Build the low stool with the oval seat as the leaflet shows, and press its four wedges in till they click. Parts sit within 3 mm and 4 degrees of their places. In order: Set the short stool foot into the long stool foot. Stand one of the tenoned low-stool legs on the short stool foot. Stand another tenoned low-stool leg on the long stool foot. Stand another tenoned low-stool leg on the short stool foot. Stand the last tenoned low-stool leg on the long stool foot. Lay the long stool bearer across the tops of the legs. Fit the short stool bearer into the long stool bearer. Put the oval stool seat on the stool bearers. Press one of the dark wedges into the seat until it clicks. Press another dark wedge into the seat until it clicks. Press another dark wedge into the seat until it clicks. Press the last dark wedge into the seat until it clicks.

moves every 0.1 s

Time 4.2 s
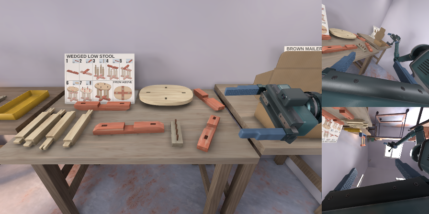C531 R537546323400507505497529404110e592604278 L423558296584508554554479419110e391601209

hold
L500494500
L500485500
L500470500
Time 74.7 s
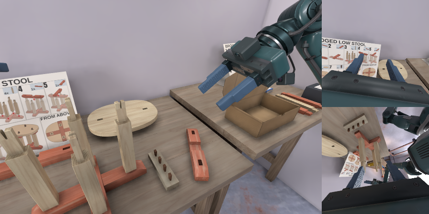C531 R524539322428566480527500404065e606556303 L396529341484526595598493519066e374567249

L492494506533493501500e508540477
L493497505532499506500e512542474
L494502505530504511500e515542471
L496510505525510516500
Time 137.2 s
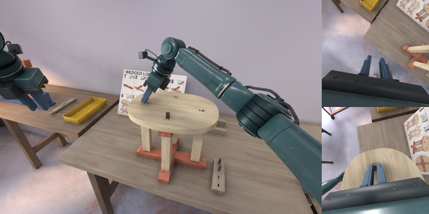C531 R482572381454588512525500597010e556549323 L408561349493594534599504511024e380529265

hold
R500499500
hold
R503495499
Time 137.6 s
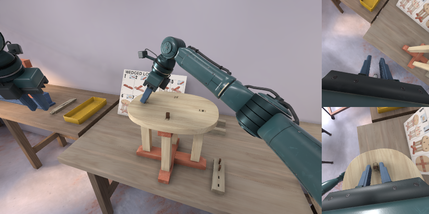C531 R482571382454588512525500597024e556549323 L408561349493594534599504511024e380529265

R508485497
R513477486
R515475466
R515479449
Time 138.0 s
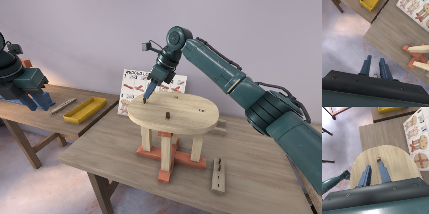C531 R487563375454588512525500597024e563548323 L408561349493594534599504511024e380529265

R513484440
R512491437e533507492
R514497437499500500500e534506490
R521506440499501500500
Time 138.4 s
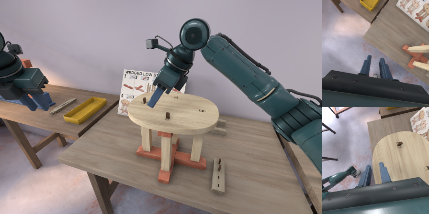C531 R493558349454588513526499597024e578551320 L408561349493594534599504511024e380529265

R529515445
R536525453
R541532462499501500500
R545538470
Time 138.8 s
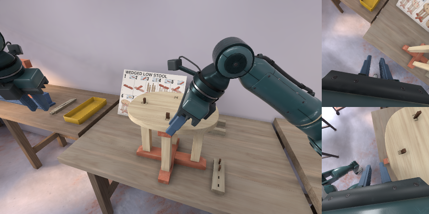C531 R507568329453587514528499596024e597558309 L408561349493594534599504511024e380529265

R547542477
R547544486499501500500
R546545494
R545547503
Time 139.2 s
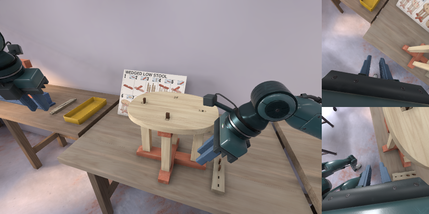C531 R527586322453587514529501596024e619558286 L408561349493594534599504511024e380529265

R544547511
R542546519500501500500
R538544526
R536544533
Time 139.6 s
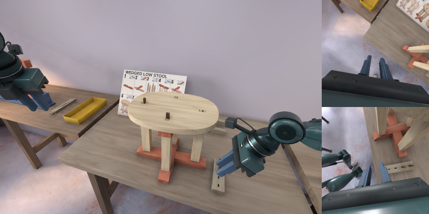C531 R545606330453587514530501595024e627551272 L408561349493594534599504511024e380529265

R532542537
R530540540500501500500
R527538541
R522532537e487523518
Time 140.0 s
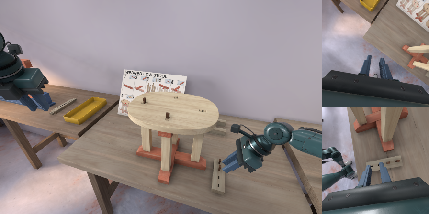C531 R558623346452587514530502595024e624560276 L408561349493594534599504511024e380529265

R515523527
R509513516
hold
hold
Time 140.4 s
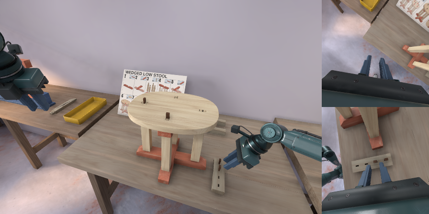C531 R563630354452587514531501595024e621565280 L408561349493594534599504511024e380529265

hold
hold
hold
R499499501
hold
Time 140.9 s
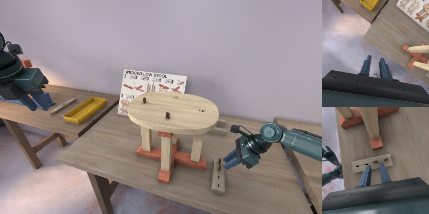C531 R562630354453587514531501595024e621565280 L408561349493594534599504511024e380529265

hold
hold
R495508501
R491516503
R491518503
